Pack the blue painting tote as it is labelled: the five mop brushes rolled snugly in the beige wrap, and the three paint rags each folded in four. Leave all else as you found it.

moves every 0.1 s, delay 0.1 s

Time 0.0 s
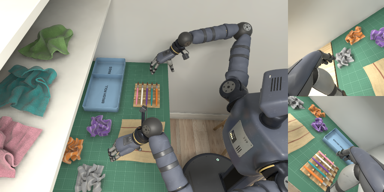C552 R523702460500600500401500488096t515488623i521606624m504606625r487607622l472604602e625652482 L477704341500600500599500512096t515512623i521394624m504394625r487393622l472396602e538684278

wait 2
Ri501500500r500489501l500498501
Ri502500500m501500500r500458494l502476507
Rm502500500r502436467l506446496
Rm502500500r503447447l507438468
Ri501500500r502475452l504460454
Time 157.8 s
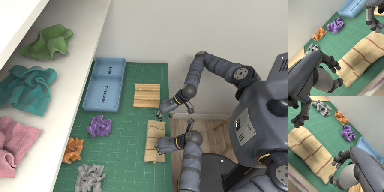C552 R526737404498600500401497484024t515527624i523566625m506566625r490540566l479539559e584699483 L522737358498600501597502474019t515470624i524436626m506436625r490459566l479461560e535690271

hold
hold
hold
hold
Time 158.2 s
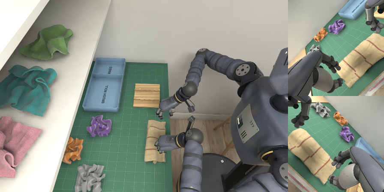C552 R526734405498600499401498484024t515527624i523566625m506566625r490540566l479539559e584695483 L522734358498600501597502474019t515470624i524436626m506436625r490459566l479461560e535687271

hold
R502513500499500508500t500499500i500501500m500502500 L502513499502499508500t500502500i500498500m500498500
R503526500498500515500t500498500i500503500m500503500 L505527499504499515500t500504500i500496500m500496500
R506532500497500517500 L507533500504500517500t500504500i500496500
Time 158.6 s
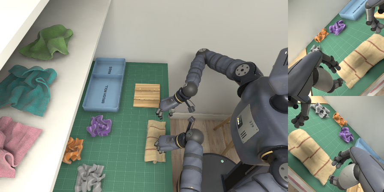C552 R526736404493600499402493484024t515527624i523566625m506566625r490540566l479539559e586696483 L522736358493600502597507475020t515471624i524436626m506435625r490459566l479461560e536688271

R505532500497500518500t500497500i500503500m500503500 L507532500504500517500t500503500i500497500m500497500e511525501
R504532500497500518500 L506531499505500517500t500503500i500497500m500497500e511523502
R504529500497500516500 L505529499504500516500
R503520500498500510500 L503520500503500510500
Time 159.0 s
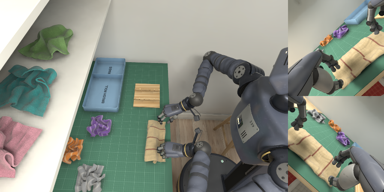C552 R527750404468595495407467485031t515524624i523570625m506570625r490540566l479539559e599702484 L524750358468595508592533476028t515475624i524431626m506431625r490459566l479461560e540700271

R501510500 L501510500
R500505500 L500505500500500500500
R500505500 L500505500
R500505500 L500505500
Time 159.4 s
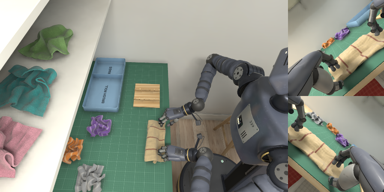C552 R527756404460591493410459486032t515523624i523570625m506571625r490540566l479539559e603705483 L524756358460591510588541477031t515476624i524430626m506430625r490459566l479461560e543705272

R500504500 L500505500
R500502500 L500503500
hold
R499501500
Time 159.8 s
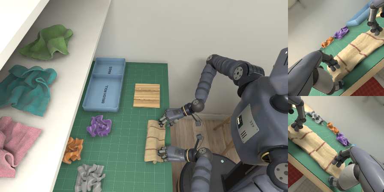C552 R528758404460591493410459486031t515524624i523570625m506571625r490540566l479539559e603706483 L525758358461591510588541477031t515476624i524430626m506430625r490459566l479461560e543705272

Lt501502500
L499501500
R497501500t500499501 L497501500
R495500500t500498501 L495500500
R493500500 L493500500t501502501
R491501501 L492501500
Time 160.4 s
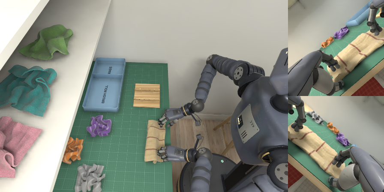C552 R527757404460591493410459486033t515522625i523570625m506571625r490540566l479539559e603706483 L524757358461591510588541477032t515477624i524430626m506430625r490459566l479461560e543705272

R491502501t501501500 L492501500
R492502501 L491502500t500499500
R492502501t500502499 L491502500t500498500
R492502501 L491502500t500497500
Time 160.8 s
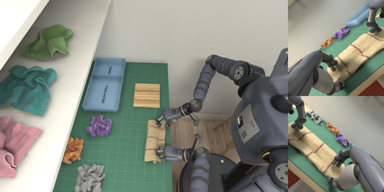C552 R524757404460591493410459486033t515522625i523570625m506571625r490540566l479539559e601706482 L522757359461592510589540477034t516479625i524430626m506430625r490459566l479461560e543704271

R492501500 L491502500t499497500e497496500
R492500500t499501500 L492502499e497495500
R492500500 L493501500
R494500500 L492501500
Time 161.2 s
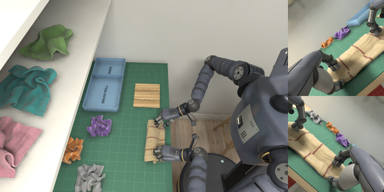C552 R521757404460591493410459486032t515524624i523570625m506571625r490540566l479539559e600707482 L519757359461592510589540477032t516477625i524430626m506430625r490459566l479461560e542703271

R496500500t500499500 Lt499499499
hold
hold
hold
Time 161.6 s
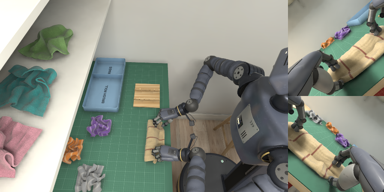C552 R519757404460591493410459486032t515523624i523570625m506571625r490540566l479539559e599707481 L517758359461591510589540477031t515476624i524430626m506430625r490459566l479461560e542702271

R501501500501500498500t500503500i500498500m500497500 L500500499500500498500t499499500i500502500m500502500
R501501500501499496500t500504500m500498500r500500499 L501501499499500496500t500497500i500503499m500502499r500500499
R501501500501499496500t500505499i500497499m500498499r500500497l500500498 L501501499499500496500t500496499i500503499m500503499r500500497l500500497
R501501500501500496500t500505499i500497499m500498499l501500497 L501500500499500496500t501496499i500503499m500503499
